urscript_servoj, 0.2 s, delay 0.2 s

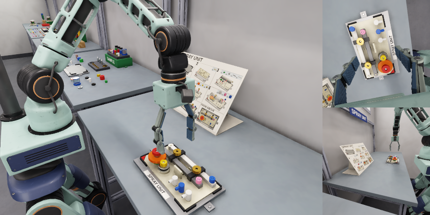R joints -12 38 -77 115 41 57 6, 312 -332 158, 0 -10 -100, -100 -1 0, 97. Torso joints 379. Base. Camera 15 -713 525, 48 74 -47, 84 -55 -1
servoj([-0.2050, 0.6596, -1.3441, 2.0038, 0.7214, 1.0017, 0.0968])
rq_move(76)
set_torso([0.379])
set_base([0.000, 0.000, 0.0000])

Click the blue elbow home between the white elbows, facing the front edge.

servoj([-0.2609, 0.6227, -1.3631, 1.9428, 0.6759, 1.1541, 0.1924])
rq_move(14)
set_base([0.000, 0.000, -0.0001])
